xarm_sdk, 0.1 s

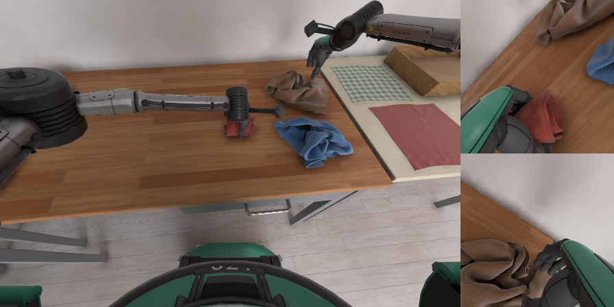R 729 -299 919, 8 -1 -100, 99 -8 9, 50, tips 15 15 125, 21 79 125, 4 79 125, -13 80 122, -28 82 110. L 537 -39 815, 1 1 -100, -100 10 -1, 57, tips 16 -17 124, 20 -86 127, 4 -92 126, -13 -90 121, -27 -91 109. Base. Head 0 49. Camera 137 0 1265, 55 0 -84, 0 -100 0
right.set_servo_cartesian([729.4, -298.9, 919.4, 175.1, 0.3, 85.6])
right.set_gripper_position(440)
right.move_thumb(14.8, 14.6, 124.6)
right.move_index(21.2, 79.3, 125.4)
right.move_middle(4.1, 79.3, 125.2)
right.move_ring(-12.8, 79.8, 122.0)
right.move_little(-27.7, 81.5, 109.6)
left.set_servo_cartesian([537.2, -39.2, 815.0, -179.6, 0.5, -95.6])
left.set_gripper_position(501)
left.move_thumb(15.6, -17.2, 124.4)
left.move_index(20.4, -85.8, 126.5)
left.move_middle(3.9, -91.9, 125.6)
left.move_ring(-12.6, -90.0, 121.1)
left.move_little(-27.3, -91.1, 108.5)
base.move(0.0, 0.0, 0.0)
head.move(0.0, 48.7)

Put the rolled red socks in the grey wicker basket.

right.set_servo_cartesian([729.8, -299.0, 919.0, 175.1, 0.3, 85.6])
right.set_gripper_position(442)
right.move_thumb(14.9, 14.3, 124.6)
right.move_index(21.2, 79.5, 125.4)
right.move_ring(-12.8, 80.0, 122.0)
right.move_little(-27.6, 81.1, 109.5)
left.set_servo_cartesian([538.4, -39.3, 812.7, -179.4, 0.6, -95.6])
left.set_gripper_position(379)
left.move_thumb(15.6, -26.2, 123.4)
left.move_index(20.4, -78.8, 125.5)
left.move_middle(3.9, -84.9, 125.6)
left.move_ring(-12.6, -83.0, 121.1)
left.move_little(-27.3, -85.1, 109.5)
base.move(0.1, 0.1, 0.0)
head.move(-0.2, 48.6)
